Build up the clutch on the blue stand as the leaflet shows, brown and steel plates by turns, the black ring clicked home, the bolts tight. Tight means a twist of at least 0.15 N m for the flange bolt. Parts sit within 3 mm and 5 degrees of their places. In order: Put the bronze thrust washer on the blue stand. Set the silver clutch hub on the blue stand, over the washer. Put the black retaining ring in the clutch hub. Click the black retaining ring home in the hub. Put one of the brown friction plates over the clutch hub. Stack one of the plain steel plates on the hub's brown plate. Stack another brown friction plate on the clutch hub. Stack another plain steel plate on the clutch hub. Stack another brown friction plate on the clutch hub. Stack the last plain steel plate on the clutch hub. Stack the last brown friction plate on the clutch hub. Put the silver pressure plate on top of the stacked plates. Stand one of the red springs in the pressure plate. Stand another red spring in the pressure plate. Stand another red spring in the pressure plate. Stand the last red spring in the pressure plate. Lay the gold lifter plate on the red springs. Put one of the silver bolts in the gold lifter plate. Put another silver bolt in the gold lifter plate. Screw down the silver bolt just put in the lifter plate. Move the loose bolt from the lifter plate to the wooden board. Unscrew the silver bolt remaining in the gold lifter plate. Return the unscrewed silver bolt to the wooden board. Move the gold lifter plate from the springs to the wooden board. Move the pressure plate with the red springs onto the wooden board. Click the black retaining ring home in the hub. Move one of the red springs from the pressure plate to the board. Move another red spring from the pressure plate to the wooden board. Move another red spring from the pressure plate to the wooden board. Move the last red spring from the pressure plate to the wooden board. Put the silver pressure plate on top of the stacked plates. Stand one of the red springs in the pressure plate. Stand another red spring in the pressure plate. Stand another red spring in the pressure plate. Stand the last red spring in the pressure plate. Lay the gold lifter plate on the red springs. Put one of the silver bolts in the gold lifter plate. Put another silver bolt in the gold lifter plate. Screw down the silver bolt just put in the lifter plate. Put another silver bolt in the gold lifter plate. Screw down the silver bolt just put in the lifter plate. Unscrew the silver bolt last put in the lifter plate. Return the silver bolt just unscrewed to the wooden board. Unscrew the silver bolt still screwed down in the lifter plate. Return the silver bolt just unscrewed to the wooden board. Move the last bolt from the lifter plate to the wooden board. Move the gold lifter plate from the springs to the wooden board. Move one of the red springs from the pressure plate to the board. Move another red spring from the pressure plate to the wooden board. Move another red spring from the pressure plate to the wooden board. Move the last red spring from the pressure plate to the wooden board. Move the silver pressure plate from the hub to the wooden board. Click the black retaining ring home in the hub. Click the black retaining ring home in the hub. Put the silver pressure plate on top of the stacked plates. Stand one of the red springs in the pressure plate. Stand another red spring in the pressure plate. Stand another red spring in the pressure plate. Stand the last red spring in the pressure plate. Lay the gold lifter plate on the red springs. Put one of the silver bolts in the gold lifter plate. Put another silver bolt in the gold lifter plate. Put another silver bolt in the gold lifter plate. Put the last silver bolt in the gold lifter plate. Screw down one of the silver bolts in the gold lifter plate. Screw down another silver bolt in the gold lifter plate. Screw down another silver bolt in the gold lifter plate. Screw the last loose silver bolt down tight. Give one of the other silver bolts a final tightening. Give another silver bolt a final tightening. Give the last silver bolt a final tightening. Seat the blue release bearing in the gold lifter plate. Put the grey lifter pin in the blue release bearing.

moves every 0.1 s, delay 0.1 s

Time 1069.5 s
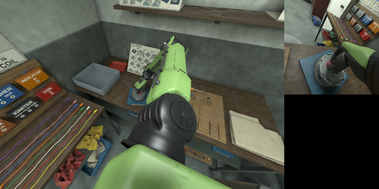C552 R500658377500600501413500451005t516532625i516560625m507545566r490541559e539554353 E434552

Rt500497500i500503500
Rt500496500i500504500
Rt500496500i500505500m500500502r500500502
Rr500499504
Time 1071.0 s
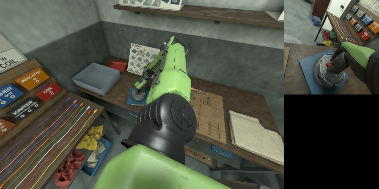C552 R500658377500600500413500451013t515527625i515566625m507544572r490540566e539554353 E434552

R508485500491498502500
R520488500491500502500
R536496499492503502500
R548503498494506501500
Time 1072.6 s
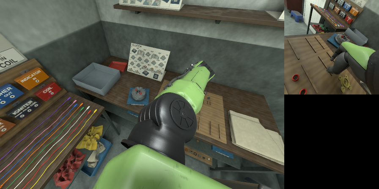C552 R570661376496600493400496495015t515526625i515567626m507544574r490540566e570572333 E434552

R540508488502515498500
R530509489502513498500
R520510491502509498500
R512509494502506499500
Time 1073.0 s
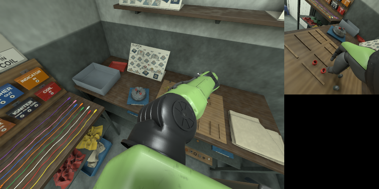C552 R587664371497600496401498517015t515526625i515567626m507544574r490540566e575579325 E434552

R506506497501504499500
R502504499501502499500
hold
hold
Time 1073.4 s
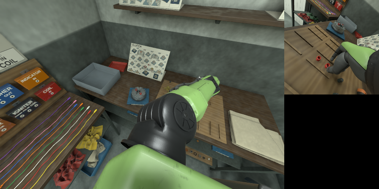C552 R590667369498600498403499523015t515526625i515567626m507544574r490540566e576582323 E434552

hold
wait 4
R500504499500502500500
R499508499501504499500
R499509500501504499500
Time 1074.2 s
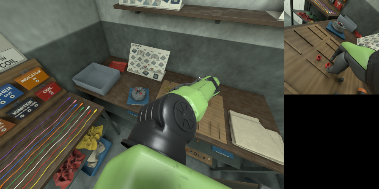C552 R590669369499600499403499525015t515526625i515567626m507544574r490540566e576582322 E434552

R500508500501503500500
R500506500500502500500
R500504500
hold
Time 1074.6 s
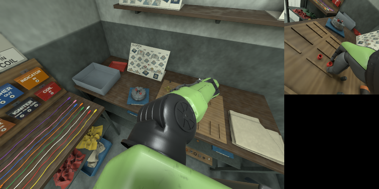C552 R590671369500600500404500529015t515526625i515567626m507544574r490540566e576584321 E434552

hold
Rt500506500i500495500
R500500500500501500500t500507500
Rt500507500i500494500
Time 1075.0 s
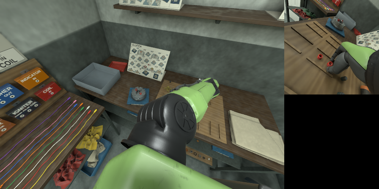C552 R590672369500600500404500529011t515528625i515565626m507544574r490540566e576584321 E434552

Rt500506500i501494500
Rt500502500i500496500
Rt501505498i501495498m500500499r500500499
Rt501507497i501494497m500500497r500500497
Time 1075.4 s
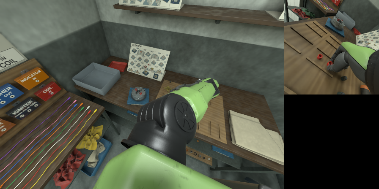C552 R590672369500600500405500530006t515532625i515562626m507544574r490540566e576584321 E434552

Rt501510497i501493498
Ri501493499m500500497r500500497
Rm500500497r500500497
Rt501507499i501492498m500500497
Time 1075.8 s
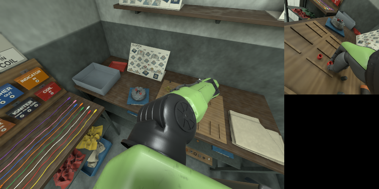C552 R590672369500600499405500530004t515534624i515562626m507544571r490540563e576584321 E434552

R500499500
R500495500m500500497r500501498e500494500
R500487500e500486500
R499479499e500480500
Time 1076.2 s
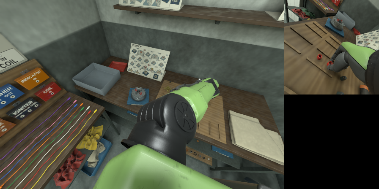C552 R590672369500600500405500530004t514534625i515561626m507544567r490541560e576585321 E434552

R499474499e500477501
R499473499e500477501
R499476499e500478500
R499481499501500499500e500479499
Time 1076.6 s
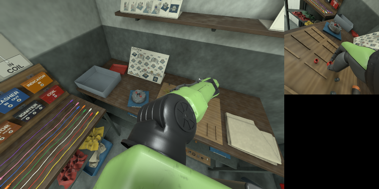C552 R590671370499600499404499530004t514534625i515561626m507544567r490541559e576585322 E434552

R499489499e500487499
hold
hold
hold
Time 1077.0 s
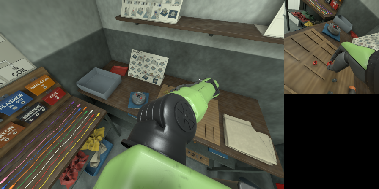C552 R590672369500600500404500529004t514534625i515561626m507544567r490541559e576584321 E434552

hold
R498500501500500500500
R490501507499501500500
R479502514
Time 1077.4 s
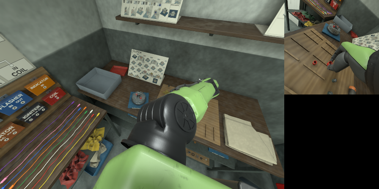C552 R589673370500600500405500530004t514534625i515561626m507544567r490541559e576584321 E434552

R467504520498502500500
R458506523498503500500
R452505525498503500500
R450504524499503500500t502508498r500501500
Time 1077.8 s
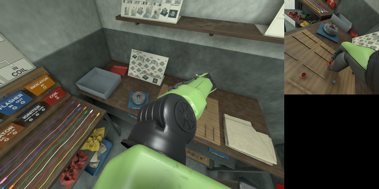C552 R574675378500600497406501533004t514534625i515561626m507544567r490541559e574581326 E434552

R450502522499504499500
R450500520499504499500
R449498518499504500500
R448496516500505500500
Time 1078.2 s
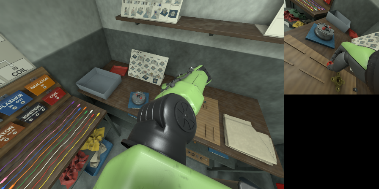C552 R552675388501600495408503538004t515534625i515561626m507544567r490542559e568576333 E434552

R448494514500505500500
R447491512500505500500
R447490510499505500500
R447488508499505500500
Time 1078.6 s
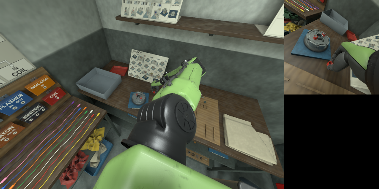C552 R529672393501600494411503545004t515534625i515561626m507544566r490542559e562570340 E434552

R447487505500505500500
R448485501500506500500
R448485496500506501500
R449486491500507501500
